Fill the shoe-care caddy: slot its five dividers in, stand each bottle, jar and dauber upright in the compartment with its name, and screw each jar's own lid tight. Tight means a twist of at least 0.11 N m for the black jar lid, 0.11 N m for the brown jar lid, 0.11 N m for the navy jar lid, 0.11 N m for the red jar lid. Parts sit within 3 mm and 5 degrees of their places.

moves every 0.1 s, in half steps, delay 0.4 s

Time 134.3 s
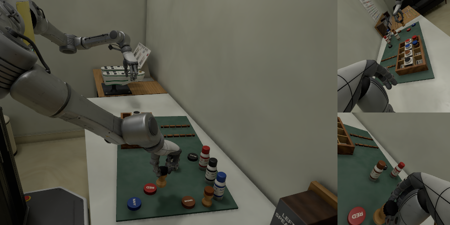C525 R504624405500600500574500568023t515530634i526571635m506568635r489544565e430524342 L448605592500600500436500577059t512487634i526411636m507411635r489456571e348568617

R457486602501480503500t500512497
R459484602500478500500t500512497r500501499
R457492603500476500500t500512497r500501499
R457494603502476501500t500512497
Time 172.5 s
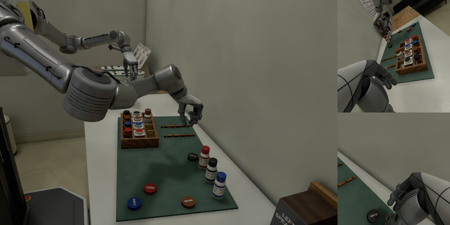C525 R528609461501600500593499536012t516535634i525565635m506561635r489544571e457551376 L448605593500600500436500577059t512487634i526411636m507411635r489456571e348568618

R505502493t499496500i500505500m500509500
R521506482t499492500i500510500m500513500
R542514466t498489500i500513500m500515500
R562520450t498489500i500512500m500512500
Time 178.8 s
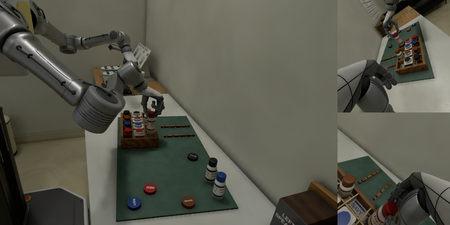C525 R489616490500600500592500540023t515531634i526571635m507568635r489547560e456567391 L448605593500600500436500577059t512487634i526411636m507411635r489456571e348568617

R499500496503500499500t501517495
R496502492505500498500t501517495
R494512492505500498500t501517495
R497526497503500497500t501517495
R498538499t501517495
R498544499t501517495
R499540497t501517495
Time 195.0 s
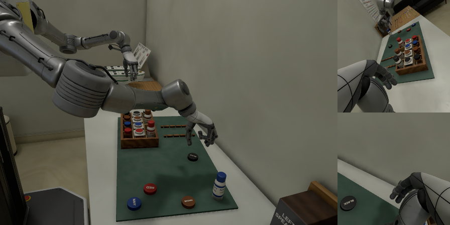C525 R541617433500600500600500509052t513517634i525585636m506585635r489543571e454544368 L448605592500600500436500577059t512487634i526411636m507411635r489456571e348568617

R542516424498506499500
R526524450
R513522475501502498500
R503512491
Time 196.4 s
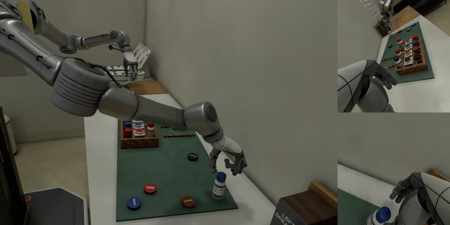C525 R557623406500600500600500502052t513517634i525585636m506585635r489543571e454544368 L448605592500600500436500577059t512487634i526411636m507411635r489456571e348568617

R498506499t501503500i500497500m500497500
R496514499t501506500i500494500m500495500
R496524501m500495500
R497528501t501505500i500494500m500495500
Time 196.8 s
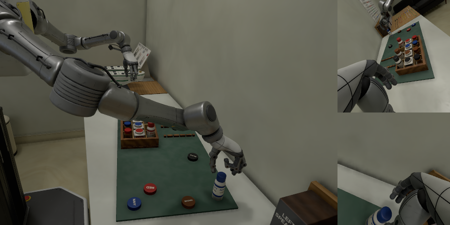C525 R556623407500600500600500502052t513517634i525585636m506585635r489543571e454544368 L448605592500600500436500577059t512487634i526411636m507411635r489456571e348568617

R497524501t501504500i500494500m500495500
R498514499t501504500i500494500m500495500
R498508499t501504500i500494500m500495500
Rt501505500i500494500m500495500
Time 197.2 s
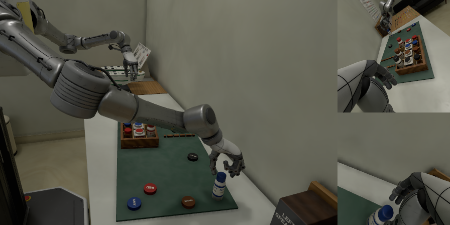C525 R556626406500600500600500502042t514522634i525580636m506580635r489543571e454546369 L448605592500600500436500577059t512487634i526411636m507411635r489456571e348568617

Rt501505500i500494500m500495500
Rt500500499i500498500m500495500
Ri500499499m500495500
Rm500495500
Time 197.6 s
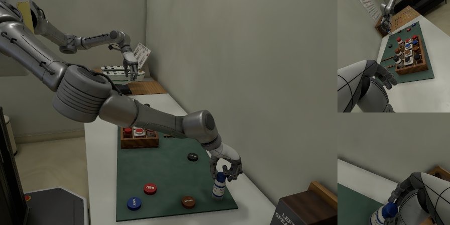C525 R556630406500600500600500502029t515527634i525571636m506573635r489543571e454548371 L448605592500600500436500577059t512487634i526411636m507411635r489456571e348568617

Rt500501500i500497499m501500500
R496498501t501507499i500495499m500499499r500500499
Rt501512498i499493499m500497498r500500497
R497494501t501512498i499494499m500496498
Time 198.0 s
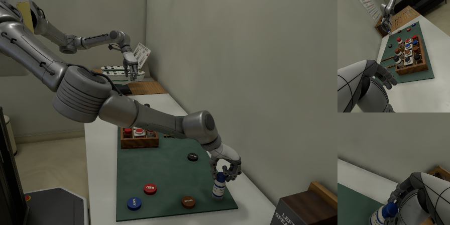C525 R556631406500600500600500502027t515526634i526570636m506568636r489543571e454548371 L448605592500600500436500577059t512487634i526411636m507411635r489456571e348568617

R498480499t501511498m500496498r500500497
R497460501t501510498i499493498r500500497
R494432506t501511498r500500497
R489410513t501512497m500495498r500500497e504448482
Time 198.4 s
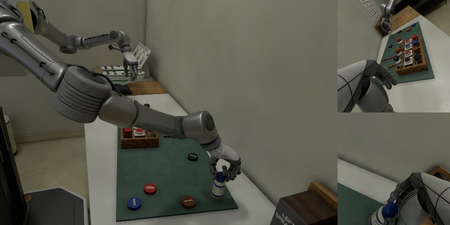C525 R556631406500600500600500502025t515527634i526569636m507567635r489543570e454549371 L448605592500600500436500577059t512487634i526411636m507411635r489456571e348568617

R478398526t501513497i498492498r500501497e501440479
R468398542t501515496i498491497m500494498r500501497e502446484
R456410559t501514496r500501497e500454487
R448422573t501514496r500501498e502464494
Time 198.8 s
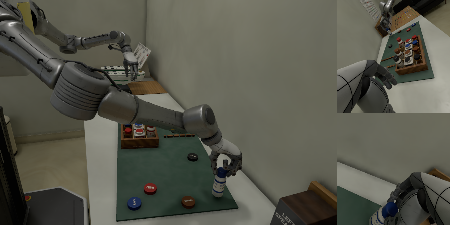C525 R556621407500600500600500502024t515528634i526569636m507567635r489544566e454541367 L448605592500600500436500577059t512487634i526411636m507411635r489456571e348568617

R441438581499498502500t501514497r500501498
R437450588t501515497r500501499
R434462591t501515497r500501499
R433472593t501515496
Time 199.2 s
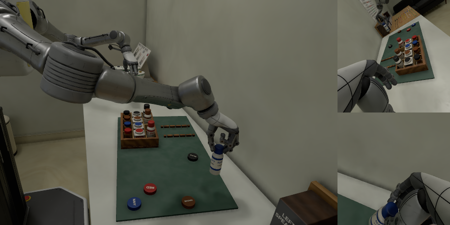C525 R549602416501600500600499501023t515528634i526569636m507566635r489545562e453531362 L448606592500600500436500577059t512487634i526411636m507411635r489456571e348568618

R433480593499498502500t501515496
R432486597t501515496e526514539
R430490596t501515497e529514544
R430494596502498501500t501515497e531518551
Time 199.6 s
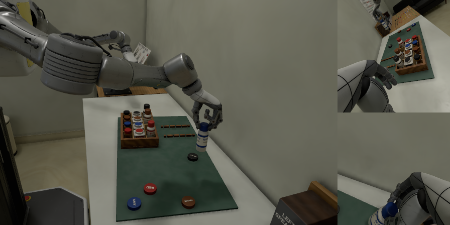C525 R536593434501600500600499502023t515528634i526568636m507566635r489546560e455530364 L448605592500600500436500577059t512487634i526411636m507411635r489456571e348568618

R430496596t501515496
R432498595499498502500t501515496
R430500594499498502500t501515496
R430500594t501515496e531524575
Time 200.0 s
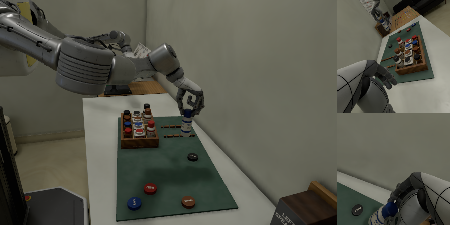C525 R523591454501600500600499503023t515528634i526569636m507566635r489546560e460533372 L448605592500600500436500577059t512487634i526411636m507411635r489456571e348568617

R431502592500498500500t501515496
R433504593t501515496
R432512590499498502500t501515496
R434520591t501515496e515534595
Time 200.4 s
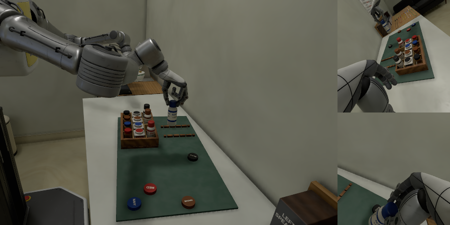C525 R509591473500600500600500504023t515528634i526569636m507566635r489546560e466539386 L448605592500600500436500577059t512487634i526411636m507411635r489456571e348568617

R438536584t501515496e508536592
R444554573t501515496e498544582
R462574548t501515496e489552554
R483588519t501515496e483552524
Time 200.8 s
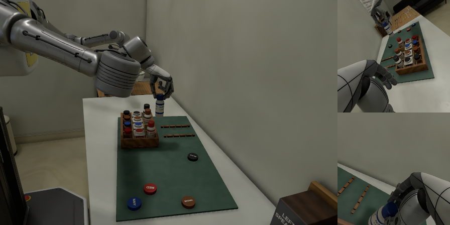C525 R495593493500600500600500505023t515528634i526569636m507566635r489546560e470546404 L448605593500600500436500577059t512487634i526411636m507411635r489456571e348568617

R495578502t501515496e483542505
R497554497t501515496e487528500
R498526495t501515496
R499508496
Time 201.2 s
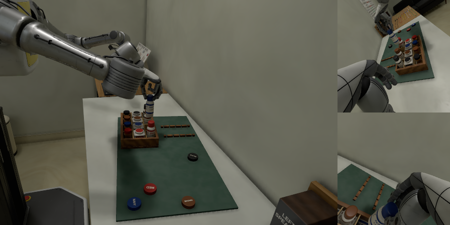C525 R486606506500600499600500505023t515528634i526569636m507566635r489546560e468556416 L448606593500600500436500577059t512487634i526411636m507411635r489456571e348568618

hold
hold
hold
hold
